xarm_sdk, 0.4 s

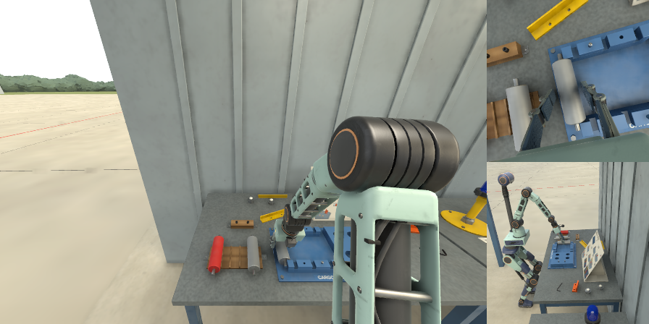R 511 -32 48, 38 0 -93, 1 -100 0, 62. Base. Camera 13 135 664, 91 0 -41, 0 -100 0
arm.set_servo_cartesian([510.5, -31.6, 47.9, 179.8, -22.0, 0.5])
arm.set_gripper_position(382)
base.move(0.0, 0.0, 0.0)

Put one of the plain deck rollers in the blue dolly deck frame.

arm.set_servo_cartesian([511.7, -32.1, 37.4, 179.8, -22.2, 0.4])
